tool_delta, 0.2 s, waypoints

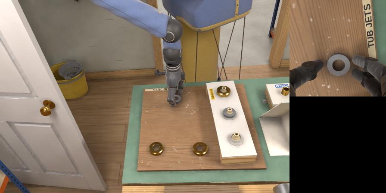R 22 962 926, -1 100 0, 31 0 95, 58, tips 0 -41 177, 15 40 178, -15 40 178. Base. Camera 1880, -9 71 70, 99 13 0

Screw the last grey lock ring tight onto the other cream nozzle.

R500500505500500500501t500499500i500500500m500501500 B500500500
